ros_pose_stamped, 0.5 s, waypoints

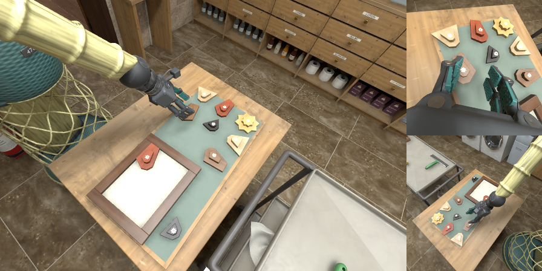R 751 58 98, 47 37 -80, 62 -79 0, 56. Camera 944 -375 676, -13 51 -85, 93 36 7
pose: {position: {x: 0.7507, y: 0.0578, z: 0.0979}, orientation: {x: -0.896, y: -0.310, z: -0.301, w: 0.105}}
gripper: {position: 0.0559}

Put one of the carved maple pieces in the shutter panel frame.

pose: {position: {x: 0.7818, y: 0.2135, z: 0.0825}, orientation: {x: -0.815, y: -0.481, z: -0.277, w: 0.166}}
